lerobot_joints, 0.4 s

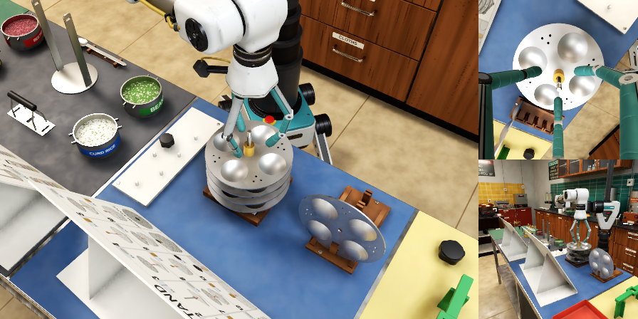R joints 109 46 -94 69 -84 99 73, 644 -300 160, 0 0 -100, -63 78 0, 58, tips 0 -36 199, 30 18 199, -30 17 199. Torso joints 286. Base. Camera 1222 -485 879, -59 17 -79, 28 96 0
{"j1.pos": 108.9, "j2.pos": 46.5, "j3.pos": -93.9, "j4.pos": 68.7, "j5.pos": -83.9, "j6.pos": 98.9, "j7.pos": 73.3, "grip.pos": 33, "thumb_x.pos": 0.0, "thumb_y.pos": -35.8, "thumb_z.pos": 198.9, "index_x.pos": 30.3, "index_y.pos": 17.6, "index_z.pos": 199.3, "middle_x.pos": -30.4, "middle_y.pos": 17.4, "middle_z.pos": 199.5, "t1.pos": 285.5, "forward.pos": 0.0, "left.pos": 0.0, "turn_left.pos": 0.0}

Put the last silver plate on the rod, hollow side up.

{"j1.pos": 114.3, "j2.pos": 37.5, "j3.pos": -95.0, "j4.pos": 67.7, "j5.pos": -91.4, "j6.pos": 100.0, "j7.pos": 78.7, "grip.pos": 63, "thumb_x.pos": 0.0, "thumb_y.pos": -63.2, "thumb_z.pos": 199.0, "index_x.pos": 54.6, "index_y.pos": 32.0, "index_z.pos": 199.3, "middle_x.pos": -54.7, "middle_y.pos": 31.6, "middle_z.pos": 199.6, "t1.pos": 285.5, "forward.pos": 0.1, "left.pos": 0.0, "turn_left.pos": 0.0}
